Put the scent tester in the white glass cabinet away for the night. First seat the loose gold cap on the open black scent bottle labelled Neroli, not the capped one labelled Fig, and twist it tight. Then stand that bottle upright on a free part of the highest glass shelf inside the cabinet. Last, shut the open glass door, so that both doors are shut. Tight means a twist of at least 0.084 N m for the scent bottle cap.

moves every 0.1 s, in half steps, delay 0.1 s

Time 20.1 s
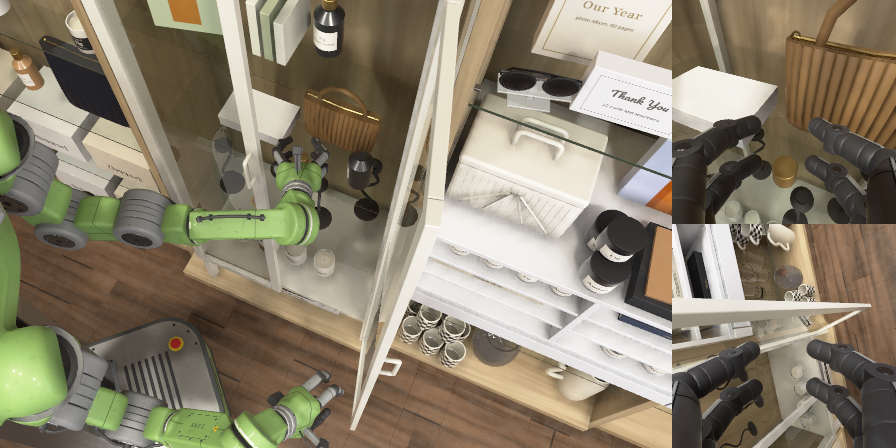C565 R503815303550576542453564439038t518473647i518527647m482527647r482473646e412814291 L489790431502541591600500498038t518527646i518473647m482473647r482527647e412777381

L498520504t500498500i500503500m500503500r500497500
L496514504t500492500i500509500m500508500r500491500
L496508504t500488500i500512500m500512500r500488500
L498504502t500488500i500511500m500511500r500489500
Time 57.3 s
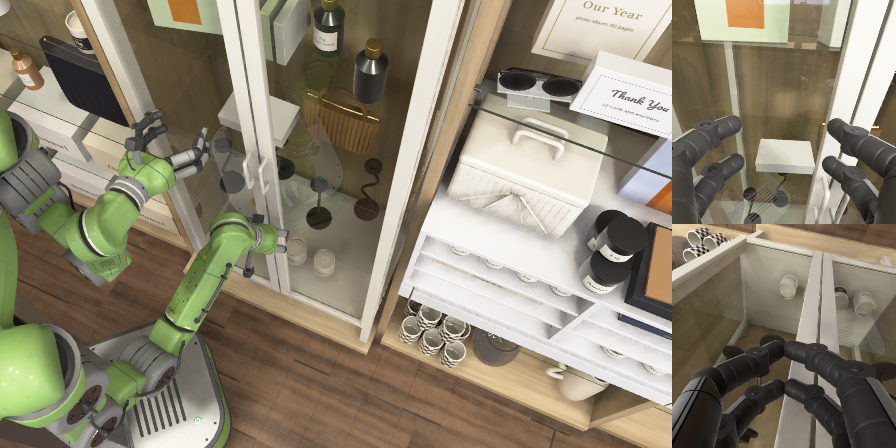C565 R472844401529589536405521524000t519494646i518507646m482507646r482494646e414813317 L437735405539520590592497461069t518543646i518457646m482457646r482543646e387793368

R479498453t500477501i500523501m500523501r500476501
R475500445r500480501
R477500449t500492500m500510500r500490500
R482500461i500504500
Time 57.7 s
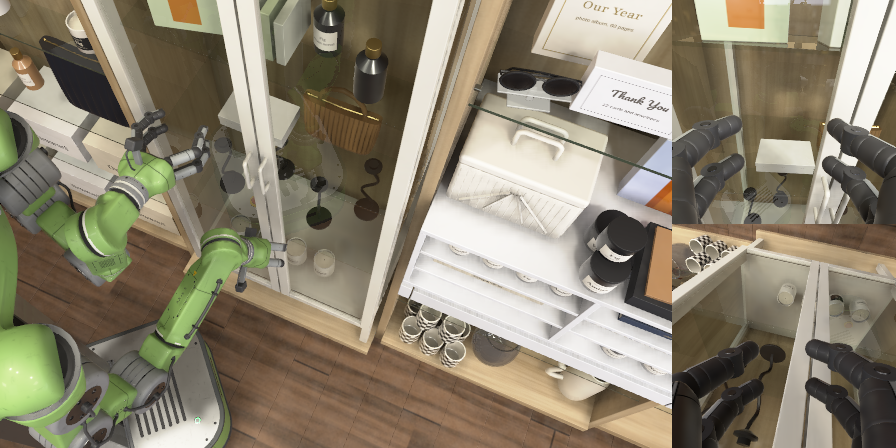C565 R468844391529588537405521524040t519471647i518528647m482528647r482472647e410815310 L437735405539520590592497461069t518543646i518457646m482457646r482543646e387793368

R486500475
R493500488t500501500i500499500m500499500
hold
Rr500501500
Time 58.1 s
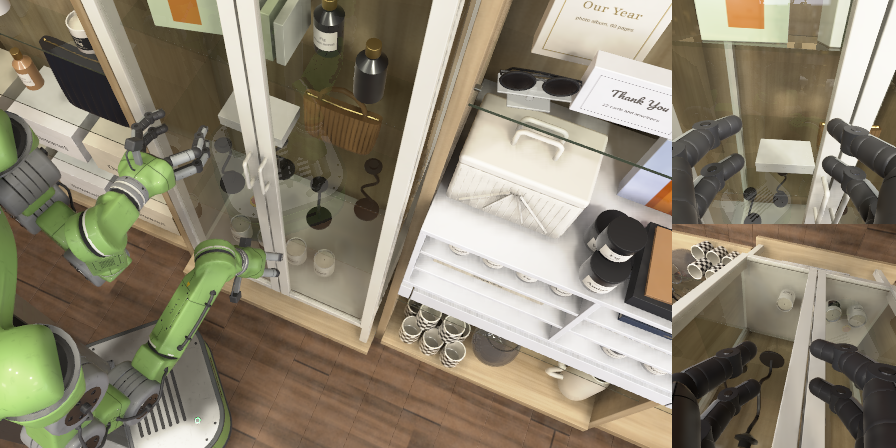C565 R466844387529588537405521524043t519471647i518530647m482530647r482471647e407816305 L437735405539520590592497461069t518543646i518457646m482457646r482543646e388793368

Rt500501500i500499499m500499500
R498498498
hold
hold
hold
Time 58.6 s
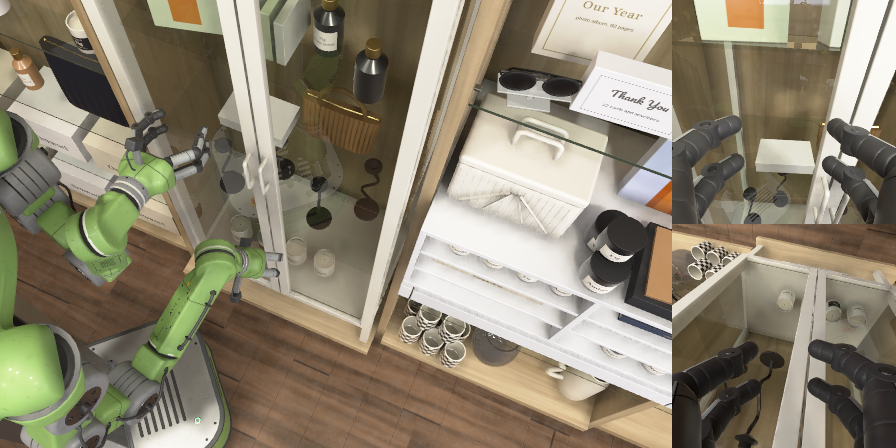C565 R466844387529589536405521524040t519472647i518528646m482528647r482471647e407816305 L437735405539520590592497461069t518543646i518457646m482457646r482543646e388793368

hold
hold
hold
hold
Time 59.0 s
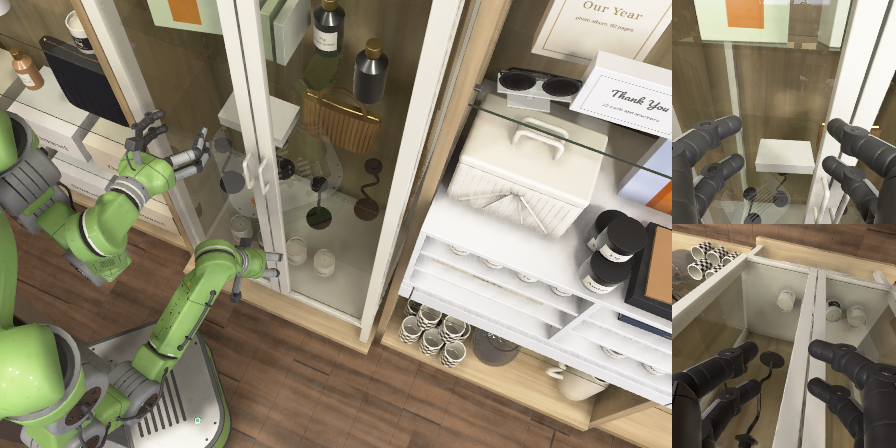C565 R466844387529589536405521524040t519472647i518528646m482528647r482472647e407816305 L437735405539520590592497461069t518543646i518457646m482457646r482543646e388793368

hold
hold
hold
hold
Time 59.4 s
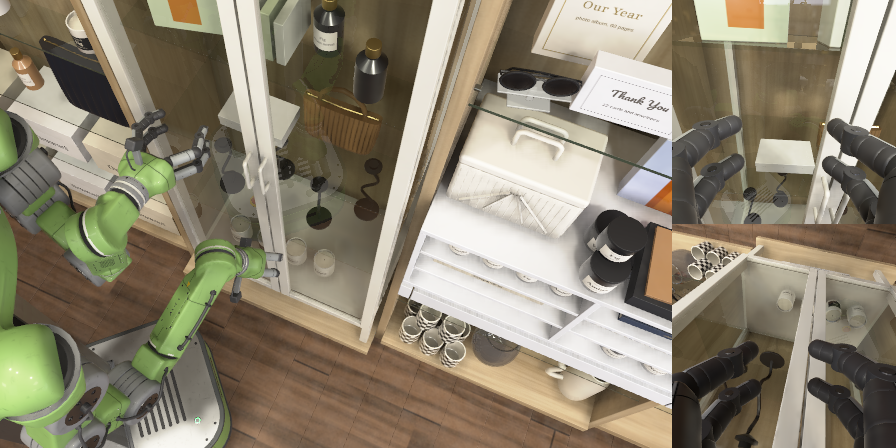C565 R466844387529589536405521524040t519472647i518528646m482528647r482472647e407816305 L437735405539520590592497461069t518543646i518457646m482457646r482543646e388793368

done
